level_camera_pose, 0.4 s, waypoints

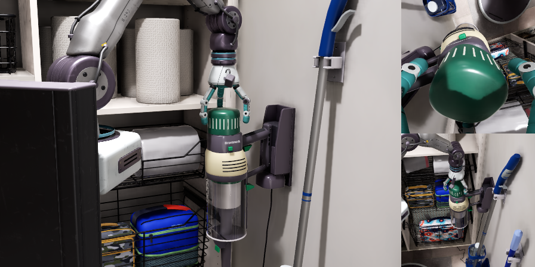R 58 188 1108, 2 100 1, -92 1 40, 98, tips 0 -56 123, 48 28 123, -48 28 123. Camera 658, 0 20 98, 100 -1 0
R514547527502600501408501540098t500500500i500500500m500500500

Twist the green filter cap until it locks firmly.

R514547527502600501408501540086t500505500i493496500m506497500
